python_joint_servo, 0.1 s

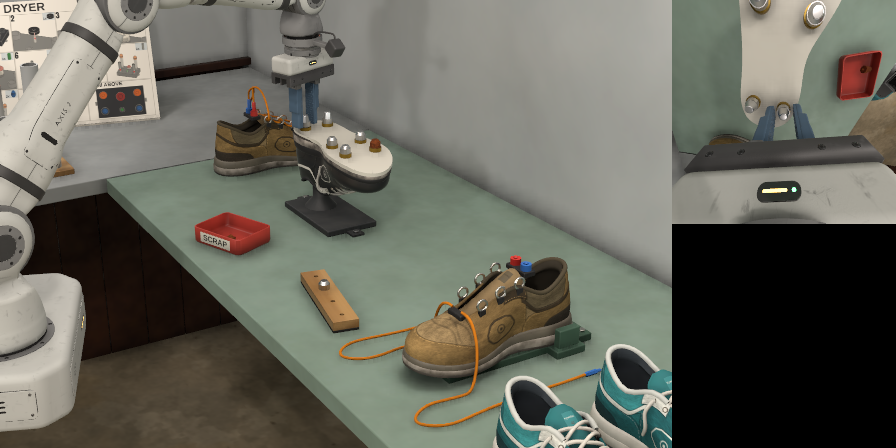R joints -37 36 68 0 76 -92, 566 382 178, 0 0 -100, -77 -63 0, 25. Torso joints 339. Camera 371 -1527 777, 12 91 -39, 99 -14 -1
arm.servo_j([-0.647, 0.623, 1.183, 0.002, 1.331, -1.609])
arm.gripper.move(0.025)
torso.move(0.339)

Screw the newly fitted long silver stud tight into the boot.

arm.servo_j([-0.648, 0.625, 1.179, -0.002, 1.336, -2.091])
